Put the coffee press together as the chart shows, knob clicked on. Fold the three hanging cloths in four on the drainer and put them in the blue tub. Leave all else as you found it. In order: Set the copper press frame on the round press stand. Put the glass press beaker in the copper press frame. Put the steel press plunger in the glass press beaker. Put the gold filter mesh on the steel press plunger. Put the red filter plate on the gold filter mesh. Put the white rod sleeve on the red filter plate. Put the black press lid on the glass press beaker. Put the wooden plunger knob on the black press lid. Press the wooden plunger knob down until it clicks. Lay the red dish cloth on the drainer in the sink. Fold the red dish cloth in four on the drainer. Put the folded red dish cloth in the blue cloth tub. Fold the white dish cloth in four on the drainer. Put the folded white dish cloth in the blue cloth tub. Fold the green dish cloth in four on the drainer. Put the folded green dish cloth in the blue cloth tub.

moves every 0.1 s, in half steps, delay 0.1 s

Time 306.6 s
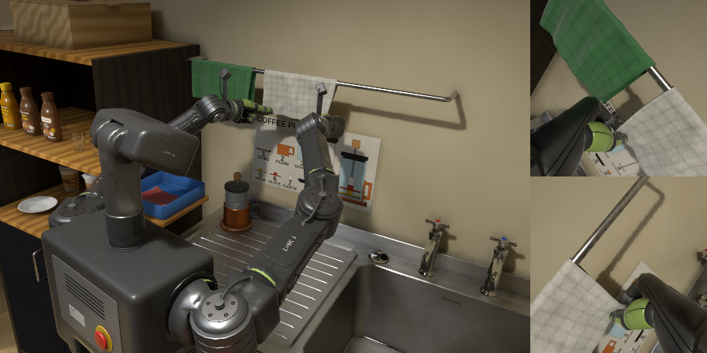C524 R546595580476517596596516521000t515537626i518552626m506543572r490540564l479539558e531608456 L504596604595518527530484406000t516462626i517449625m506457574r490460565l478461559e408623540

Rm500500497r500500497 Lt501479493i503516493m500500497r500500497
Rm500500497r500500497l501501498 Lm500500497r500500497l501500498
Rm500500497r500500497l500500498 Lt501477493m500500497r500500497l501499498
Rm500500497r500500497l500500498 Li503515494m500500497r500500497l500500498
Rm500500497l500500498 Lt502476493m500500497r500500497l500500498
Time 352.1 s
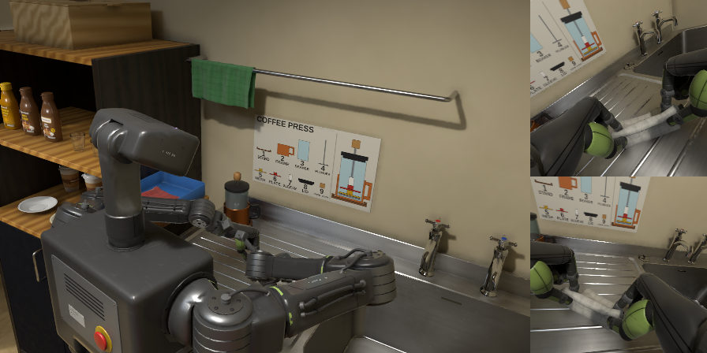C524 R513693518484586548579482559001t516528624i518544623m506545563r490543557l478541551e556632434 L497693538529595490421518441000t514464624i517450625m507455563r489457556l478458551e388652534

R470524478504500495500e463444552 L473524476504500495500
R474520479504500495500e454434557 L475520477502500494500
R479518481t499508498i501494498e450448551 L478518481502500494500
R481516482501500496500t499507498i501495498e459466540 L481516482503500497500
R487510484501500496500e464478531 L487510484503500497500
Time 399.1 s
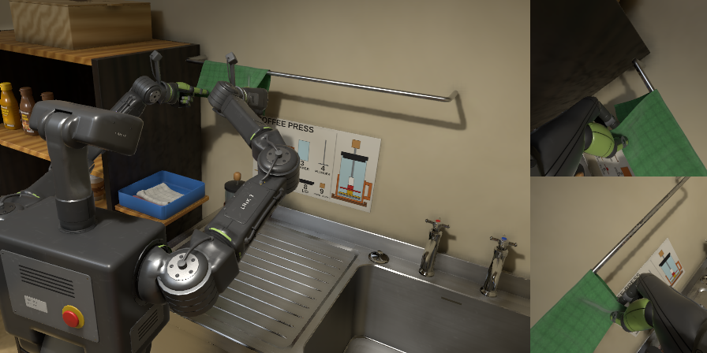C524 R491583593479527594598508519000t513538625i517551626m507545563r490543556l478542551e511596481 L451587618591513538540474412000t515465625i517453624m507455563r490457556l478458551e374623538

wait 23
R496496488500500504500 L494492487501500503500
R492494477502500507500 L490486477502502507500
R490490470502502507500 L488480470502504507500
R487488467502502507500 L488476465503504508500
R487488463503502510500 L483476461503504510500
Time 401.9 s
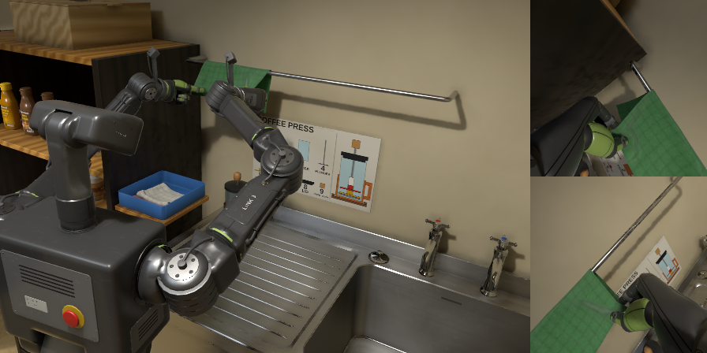C524 R489582588479525594597513518000t513538625i517551626m507545563r490543556l478542551e513595479 L449584613591517537540477411000t515465625i517453624m507455563r490457556l478458551e371622538

R488486459503500510500 L483474457502504511500
R484482457501500509500 L484472453501504509500e479480498
R484478453499500508500 L483470450499504508500
R484476453495498507500 L481470450496504505500
R484474453494498504500 L479470449494502504500
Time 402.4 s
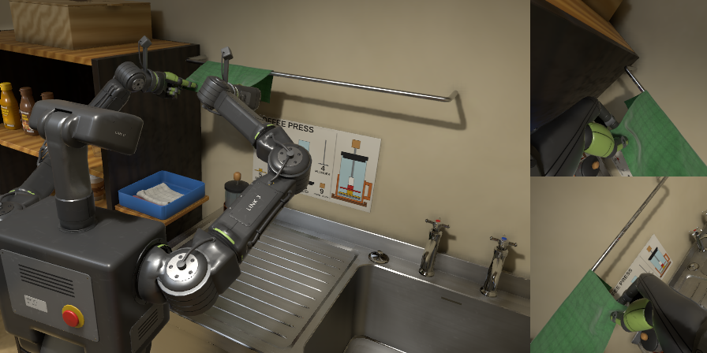C524 R485578578477523595596520518000t513538625i517551626m507545563r490543556l478542551e516593476 L444578602591524534539481410000t515465625i517453624m507455563r490457556l478458551e366618537

R484472453494496504500 L482472448492502503500
R486474454494496504500 L482472448493502502500
R486474454492496503500 L482474448493502502500
R486478454492496503500 L482478448495500502500
R486480454495494502500 L482482446495500502500
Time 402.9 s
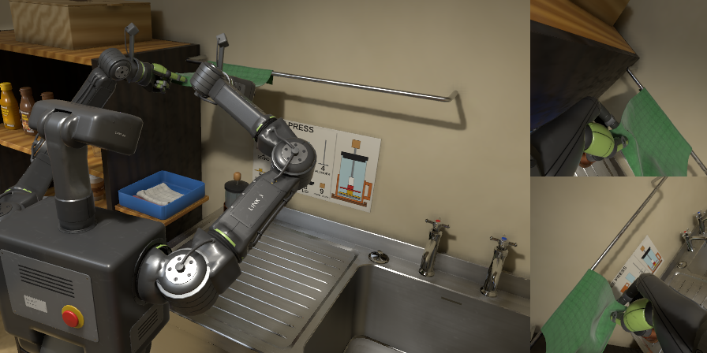C524 R481571564473528592595526520000t513538625i517551626m507545563r490543556l478542551e518587470 L438571587591528531538475411000t515465625i517453624m507455563r490457556l478458551e362613536

R486486454495494502500 L481486443496500500500e484486496
R488492454494494504500 L482494441496498500500
R491500458492492503500 L484502442496496500500
R493510463492488503500 L485510445496494500500
R497520469492486503500 L487520450494492500500
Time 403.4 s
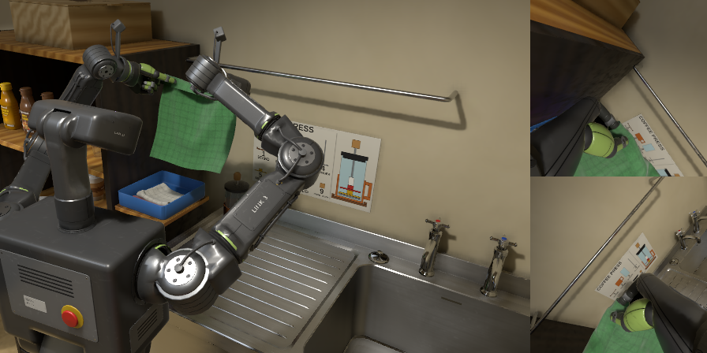C524 R477570553465533588592530525000t513538625i517551626m507545563r490543556l478542551e522587466 L433571571590529533541472414000t515465625i517453624m507455563r490457556l478458551e358611536

R501528477490486503500 L490528453493490502500
R500530483490486503500 L493530458495490502500e486496497
R501528486493486502500 L494530466495490502500e475486492
R501526487495488502500 L493526469496492500500e473486492
R498522489495492502500 L493522474496494500500e483490493
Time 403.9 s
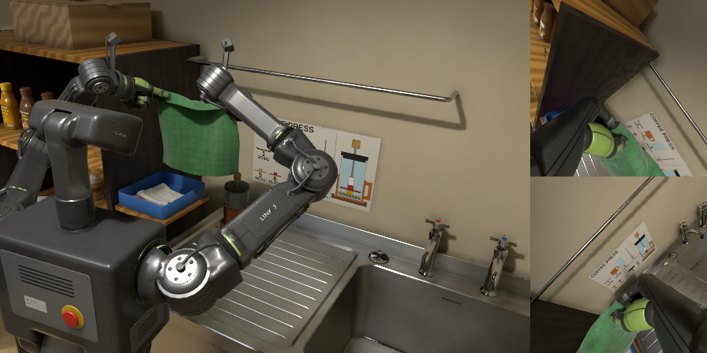C524 R477579548454538580587534535000t513538625i517551626m507545563r490543556l478542551e528592463 L431579562586532540549468419000t515465625i517453624m507455563r490457556l478458551e353610535

R500518489496494500500 L495518479496494500500e491492496
R500510494497496501500 L497508486
hold
hold
hold
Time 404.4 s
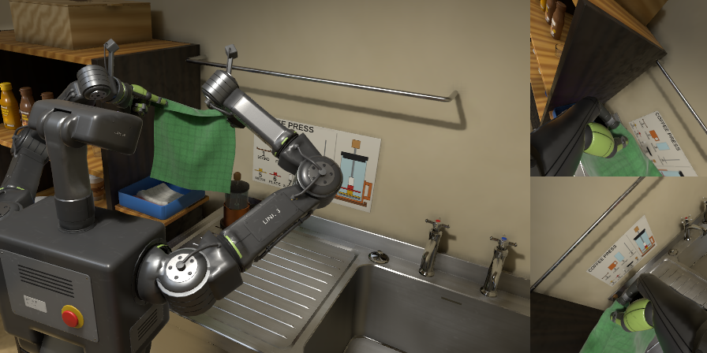C524 R477582547451539578586536536000t513538625i517551626m507545563r490543556l478542551e530594462 L431582559585533542552466421000t515465625i517453624m507455563r490457556l478458551e351609534

L499498497
hold
hold
hold
hold
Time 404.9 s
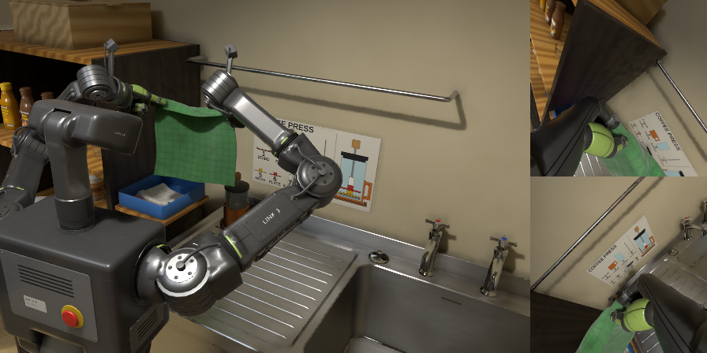C524 R477582547451539578586536536000t513538625i517551626m507545563r490543556l478542551e530594462 L431582559585533542552466421000t515465625i517453624m507455563r490457556l478458551e352609534

hold
hold
B500499499
B500494489
B501485473
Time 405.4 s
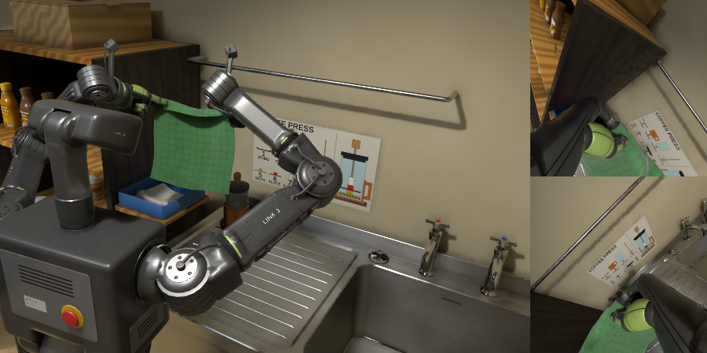C524 R478582547452540578587536535000t513538625i517551626m507545563r490543556l478542551e531594460 L432582559586532540550466421000t515465625i517453624m507455563r490457556l478458551e354609535

B501476457
B501469445
B501464438
B501463436
B501466441
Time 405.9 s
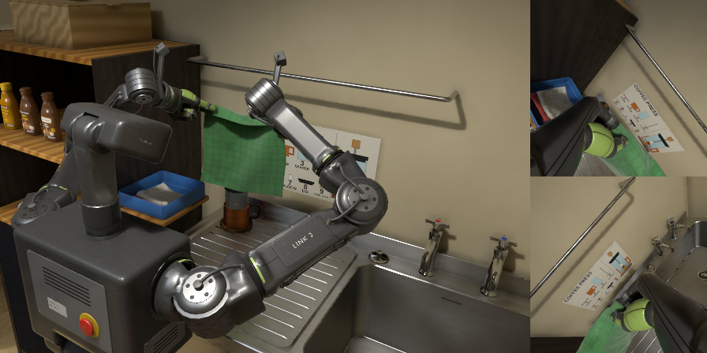C524 R519582524469539587592536517000t513538625i517551626m507545563r490543556l478542551e551594429 L476582546592533522533466412000t515465625i517453624m507455563r490457556l478458551e393608539

B501472450
B501481464
B500490481
hold
hold
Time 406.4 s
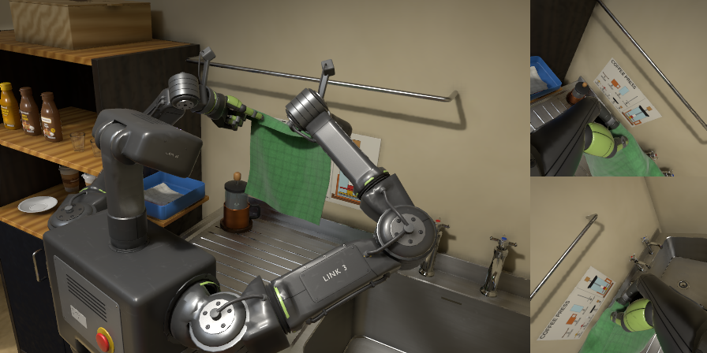C524 R536582509479539590593536506000t513538625i517551626m507545563r490543556l478542551e558594412 L497582535594533512523466409000t515465625i517453624m507455563r490457556l478458551e413609538

hold
R504498495500500500500
hold
hold
hold
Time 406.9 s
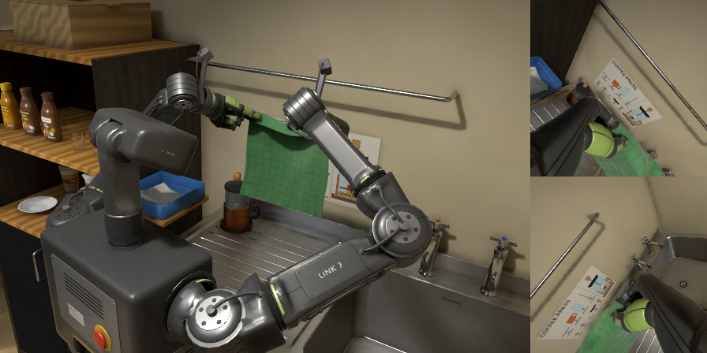C524 R536582509479539589593536506000t513538625i517551626m507545563r490543556l478542551e558594412 L496582536594533512523466409000t515465625i517453624m507455563r490457556l478458551e413609538

hold
hold
hold
hold
hold
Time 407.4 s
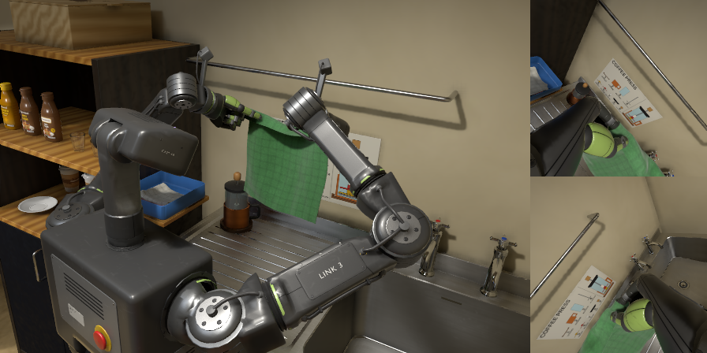C524 R536582510479539589593536506000t513538625i517551626m507545563r490543556l478542551e558594412 L496582536594533512523466409000t515465625i517453624m507455563r490457556l478458551e413609538

hold
R499498497
hold
hold
hold
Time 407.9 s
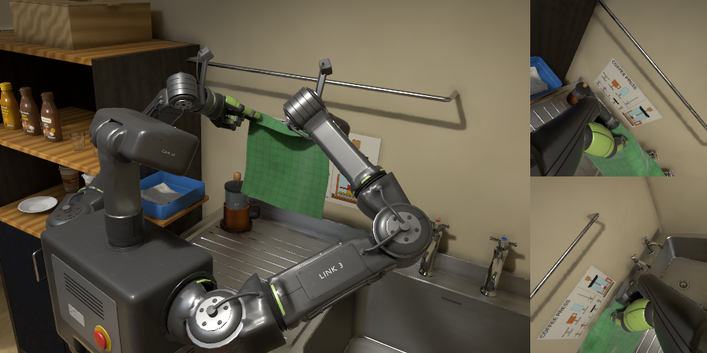C524 R536582510479539589593536506000t513538625i517551626m507545563r490543556l478542551e558594412 L496582536594533512523466409000t515465625i517453624m507455563r490457556l478458551e413609538

hold
hold
hold
hold
hold
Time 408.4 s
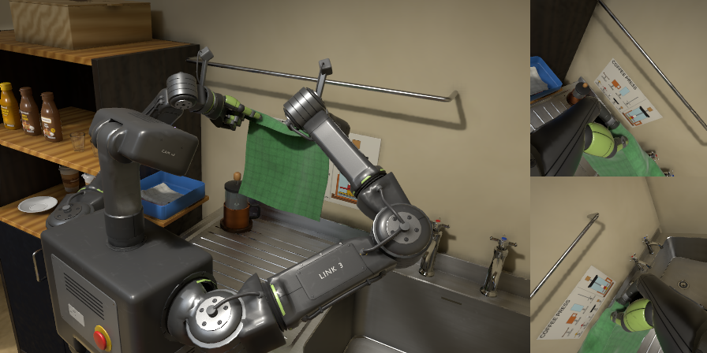C524 R536582510479539589593536506000t513538625i517551626m507545563r490543556l478542551e558594412 L496582536594533512523466409000t515465625i517453624m507455563r490457556l478458551e413609538

hold
hold
hold
hold
hold
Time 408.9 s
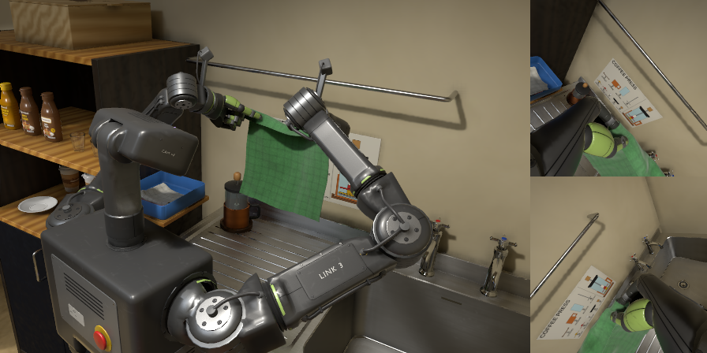C524 R536582510479539589593536506000t513538625i517551626m507545563r490543556l478542551e558594412 L496582536594533512523466409000t515465625i517453624m507455563r490457556l478458551e413609538

hold
hold
hold
hold
hold
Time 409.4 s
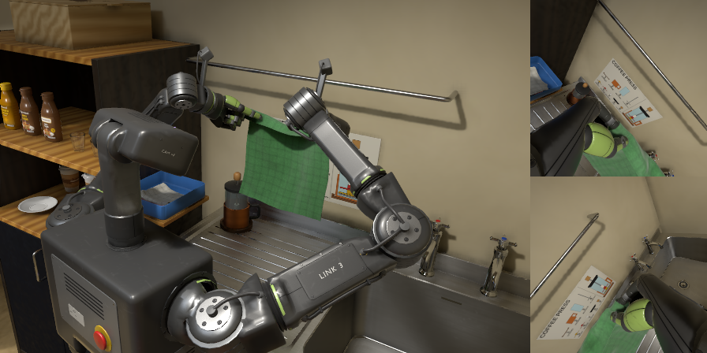C524 R536582510479539589593536506000t513538625i517551626m507545563r490543556l478542551e558594412 L496582536594533512523466409000t515465625i517453624m507455563r490457556l478458551e413609538

hold
hold
R498514499499498502500 L495514496500498500500
R495530502497494501500 L490530494497496501500
R494540504496492500500 L488540493497494501500
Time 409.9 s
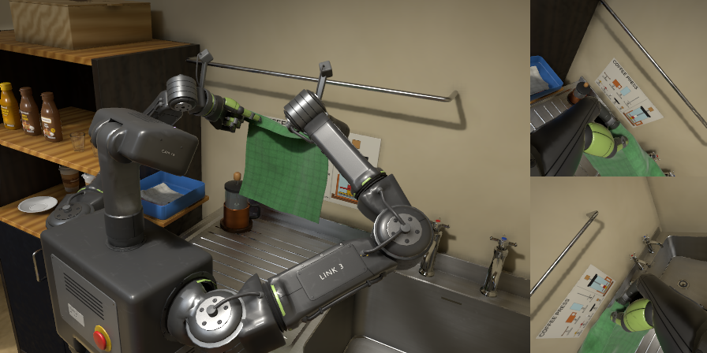C524 R536585510477540589593536508000t513538625i517551626m507545563r490543556l478542551e559596411 L495585535593533513525465409000t515465625i517453624m507455563r490457556l478458551e413611538

R496542505495492502500 L488544493497492501500
R496548505497492503500 L486548492496492500500
R496550505497492503500 L484550492495492502500
R493552506495490502500 L484552492497492503500
R494552504495490502500 L486552492497492503500e490526505
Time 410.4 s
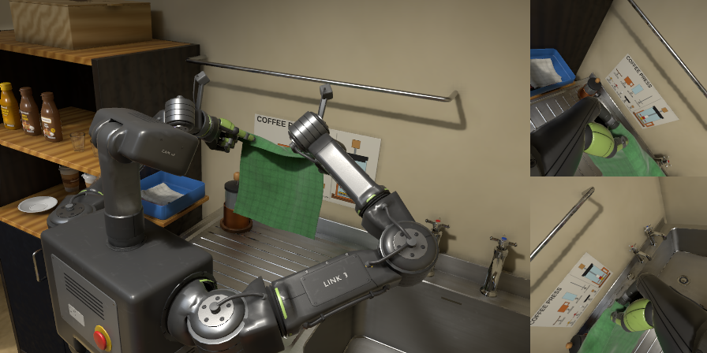C524 R534599512469543585591539514000t513538625i517551626m507545563r490543556l478542551e562603411 L492599534592535519532463413000t515465625i517453624m507455563r490457556l478458551e410618540

R495552502495492502500 L487554490496494500500e484522502
R493552502495492502500 L487554490496494500500e486528503
R492552499496494500500 L488552491496496500500e489530502
R494554498496496500500 L492554488496498500500
R497552497497494503500 L492554488496498500500
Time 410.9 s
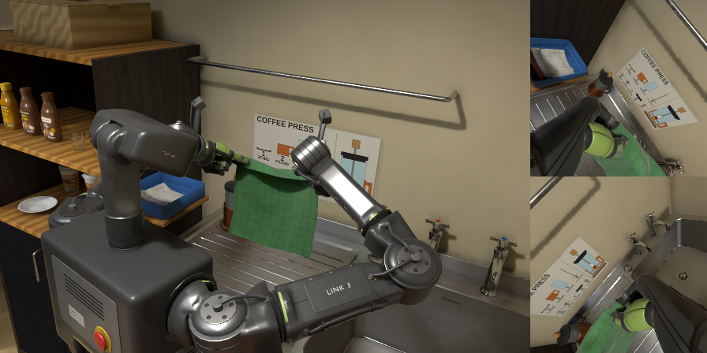C524 R533615513463546580589541518000t513538625i517551626m507545563r490543556l478542551e565611410 L489615532591536522536460416000t515465625i517453624m507455563r490457556l478458551e407625540

R498552495497494503500 L492554488496498500500
R496554494496496500500 L492554488496498500500t502482494
R495554496496496500500 L492554488496498500500
R493554497495496502500 L492552488496496500500e501548496
R494552498495496502500 L491552490e505560491
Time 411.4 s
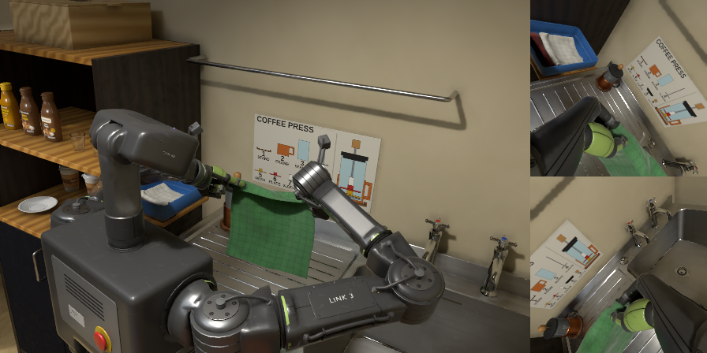C524 R532630512458549577588544520000t513538625i517551626m507545563r490543556l478542551e566619408 L487630529590537523538456419000t515465625i517453624m507455563r490457556l478458551e405636540

R498554499495496502500 L494554493495498502500e497560492
R499556502495496502500 L497554497492498503500e493550491
R502552507493498502500 L500552504490500503500
R504550512490500503500 L504552512488500504500
R507548522490500503500 L507550522488498504500
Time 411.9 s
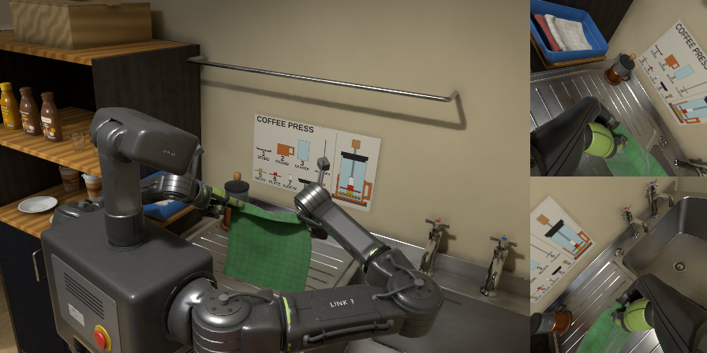C524 R532645513455553572586547519000t513538625i517551626m507545563r490543556l478542551e567625408 L487646530589541520540451423000t515465625i517453624m507455563r490457556l478458551e402649537

R510544530490502503500 L508544529490498505500
R510540534490502503500 L510540534492500505500
R511536537491502501500 L513538537492500505500
R513536537491502501500 L513536537492498505500
R513536537491502501500 L511534537490498505500
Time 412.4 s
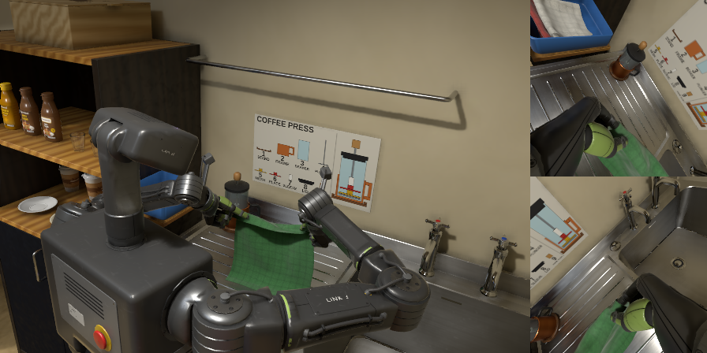C524 R535656522455558568585550514000t513538625i517551626m507545563r490543556l478542551e565628415 L490657539587546518543447427000t515465625i517453624m507455563r490457556l478458551e398653536

R514536536494502500500 L513534537490498505500e494502500
R512536535494502500500 L513536537492498505500
R513536537491502501500 L514534536492500505500
R513536537491500501500 L514536536492500505500
R513536537493500502500 L513536537492498505500
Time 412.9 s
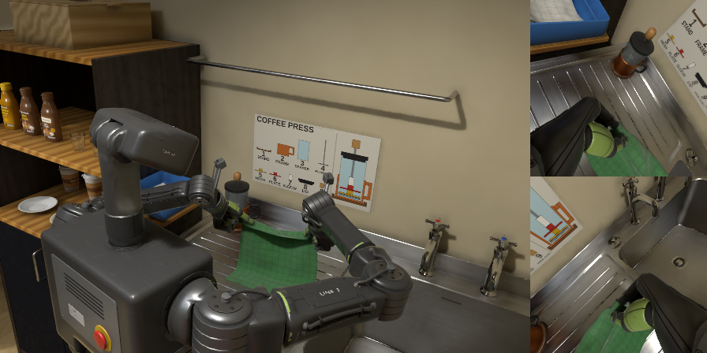C524 R539667533455563564585552509000t513538625i517551626m507545563r490543556l478542551e561631426 L494668550584552514547442433000t515465625i517453624m507455563r490457556l478458551e397654535

R513534537493502502500 L513534537492498505500
R512534535491502501500 L512534535492498503500
R512534535491502501500 L512534535492498503500
R511532532494502500500 L511530532494498504500
R511528528494502500500 L511526528494498504500
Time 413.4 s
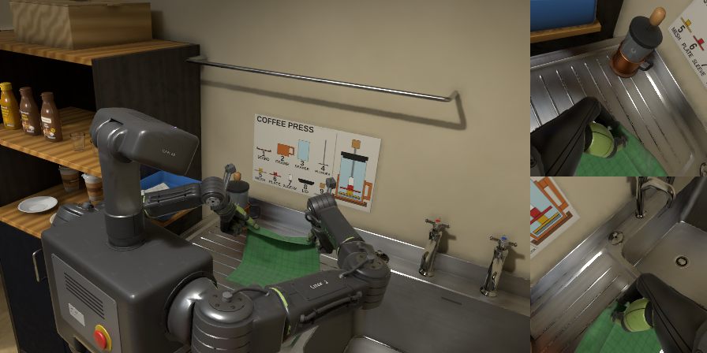C524 R543679545454567558584554504000t513538625i517551626m507545563r490543556l478542551e552635439 L498679561581557511551439439000t514465625i517453624m507455563r490457556l478458551e400657534

R510524523494502500500 L510524523494500504500
R509520521496502500500 L509520521494500504500
R506516517 L508516518
R504512512497500501500 L506512513497498501500e510496502
R502506505 L502506505
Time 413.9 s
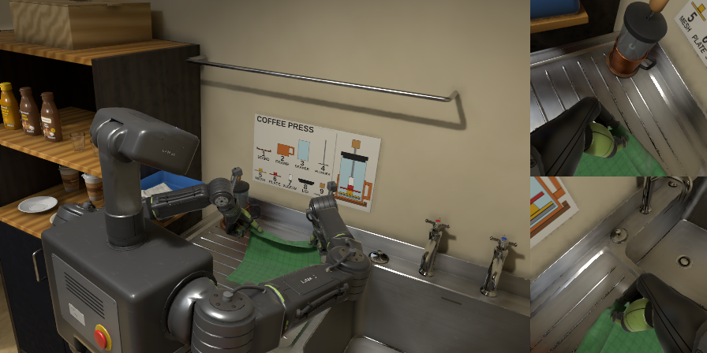C524 R545685551454569556584555501000t513538625i517551626m507545563r490543556l478542551e546637446 L500685567580560508553438442000t514465625i517453624m507455563r490457556l478458551e403658534

hold
hold
hold
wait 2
R501496496 L503498497
R503496497
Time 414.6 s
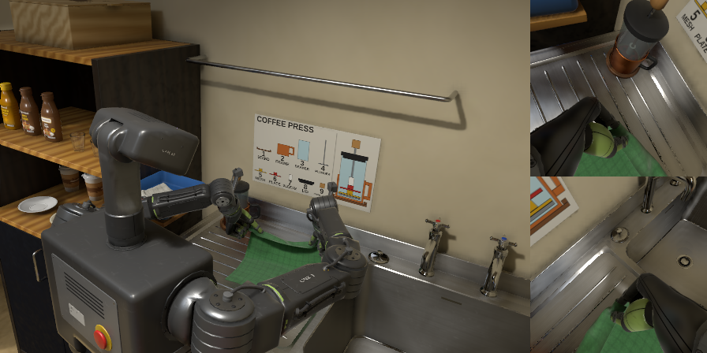C524 R545685551454569555584555501000t513538625i517551626m507545563r490543556l478542551e545637447 L500685568580560509553438443000t514465625i517453624m507455563r490457556l478458551e404657534

hold
R500498496
hold
hold
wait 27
R496498488498502499500 L498496489
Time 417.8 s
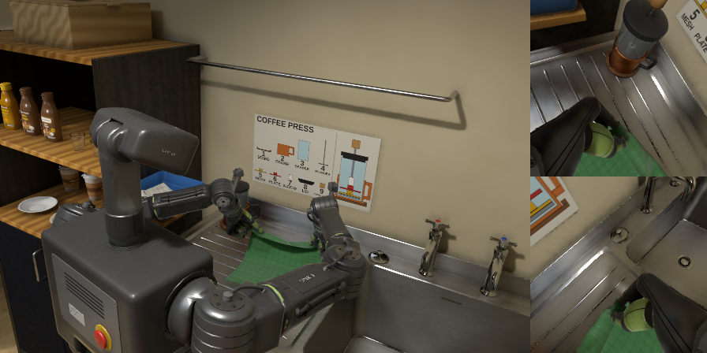C524 R546685551454569556584555501000t513538625i517551626m507545563r490543556l478542551e545637447 L500686568580560509553438443000t514465625i517453624m507455563r490457556l478458551e404657534

R493498478 L493498480497500501500
R492496471498500499500 L491498473497500503500
R491498469496500500500 L491498469497500503500
R490500466496500500500 L490500466497500503500
R487502463496500500500 L487502463497500503500
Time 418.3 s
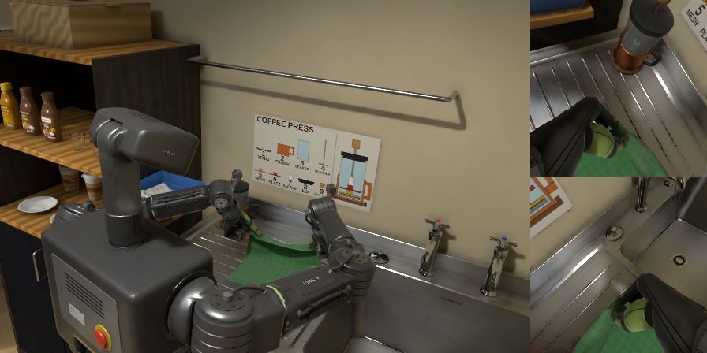C524 R544685545455571554584554498000t513538625i517551626m507545563r490543556l478542551e550636442 L498686562579562507554437444000t514465625i517453624m507455563r490457556l478458551e402658534

R486506460496500500500 L486504460497500503500
R486508460496500500500 L486508460495498502500
R486514460495500502500 L487514461495500502500
R487518461495500502500 L487518461495500502500
R487520463496500500500 L487520463
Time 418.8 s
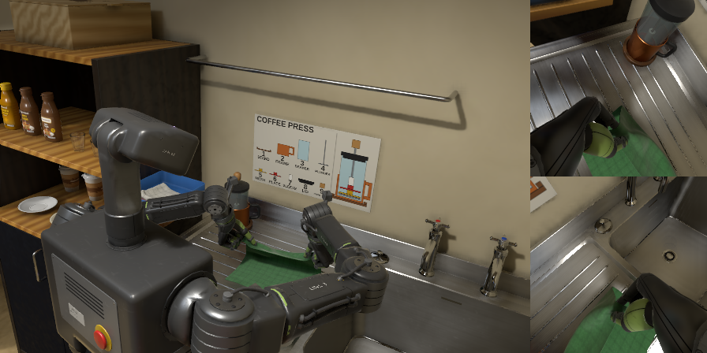C524 R540688535455573551584555496000t513538625i517551626m507545563r490543556l478542551e555638435 L495689552577564505556436447000t514465625i517453624m507455563r490457556l478458551e400661533

R487520463496500500500 L487522463497500501500e489506496
R487522463496500500500 L488522465496500500500
R488522465496500500500 L488522465496500500500
R490522466496500500500 L488522465
R487522467496500499500 L489520468499502502500
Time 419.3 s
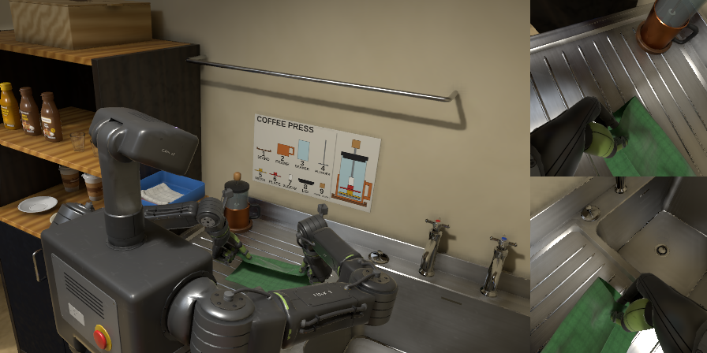C524 R536695526455575548584555493000t513538625i517551626m507545563r490543556l478542551e557640429 L491695542577564503557435449000t514465625i517453624m507455563r490457556l478458551e396664531

R488520470 L490520470e496522488
R491518473497500501500e506502490 L491518473497500501500e498532482
R492516477497500501500 L492516476e498530482
R493512480 L493512480e498524484
R494510483498500499500 L494510483e499520487
